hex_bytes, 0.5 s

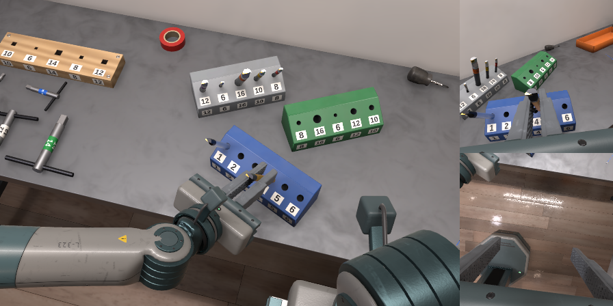R 104 550 60, 0 100 0, 97 0 -25, 128. L 52 728 368, 58 43 70, 77 0 -64, 11. Camera 870, -1 87 49, 100 1 0

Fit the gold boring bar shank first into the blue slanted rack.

8007FE8008008008000007B98A4876800800800FFF
